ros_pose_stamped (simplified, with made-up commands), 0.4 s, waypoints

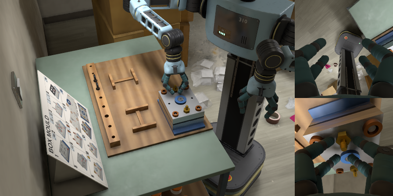R 398 -74 111, 16 23 -96, -71 70 5, 30, tips 18 -23 130, 19 23 131, -19 15 128, -19 -14 128. L 421 279 246, -1 0 -100, 39 -92 0, 61, tips 19 39 131, 19 -39 131, -19 -38 131, -19 38 131. Base. Camera 1219 568 1037, -52 -51 -68, -68 73 -4
right_pose: {position: {x: 0.3983, y: -0.0744, z: 0.1111}, orientation: {x: -0.377, y: 0.915, z: 0.078, w: 0.122}}
right_gripper: {position: 0.0299}
right_thumb: {thumb_x: 0.0183, thumb_y: -0.0233, thumb_z: 0.1304}
right_index: {index_x: 0.0186, index_y: 0.0227, index_z: 0.1310}
right_middle: {middle_x: -0.0186, middle_y: 0.0147, middle_z: 0.1284}
right_ring: {ring_x: -0.0186, ring_y: -0.0143, ring_z: 0.1283}
left_pose: {position: {x: 0.4206, y: 0.2790, z: 0.2464}, orientation: {x: 0.980, y: 0.197, z: -0.004, w: 0.001}}
left_gripper: {position: 0.0609}
left_thumb: {thumb_x: 0.0187, thumb_y: 0.0385, thumb_z: 0.1311}
left_index: {index_x: 0.0186, index_y: -0.0385, index_z: 0.1308}
left_middle: {middle_x: -0.0186, middle_y: -0.0377, middle_z: 0.1313}
left_ring: {ring_x: -0.0186, ring_y: 0.0379, ring_z: 0.1313}
base: {forward: 0.0000, left: 0.0000, turn_left: 0.000}

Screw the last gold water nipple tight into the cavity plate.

right_pose: {position: {x: 0.3843, y: -0.0710, z: 0.1131}, orientation: {x: -0.782, y: 0.605, z: 0.135, w: 0.070}}
right_gripper: {position: 0.0364}
right_thumb: {thumb_x: 0.0193, thumb_y: -0.0289, thumb_z: 0.1319}
right_index: {index_x: 0.0186, index_y: 0.0244, index_z: 0.1306}
right_middle: {middle_x: -0.0186, middle_y: 0.0227, middle_z: 0.1304}
right_ring: {ring_x: -0.0186, ring_y: -0.0223, ring_z: 0.1303}
left_pose: {position: {x: 0.4203, y: 0.2786, z: 0.2468}, orientation: {x: 0.980, y: 0.197, z: -0.004, w: 0.000}}
left_gripper: {position: 0.0613}
left_ring: {ring_x: -0.0186, ring_y: 0.0380, ring_z: 0.1313}
base: {forward: -0.0007, left: -0.0001, turn_left: 0.000}
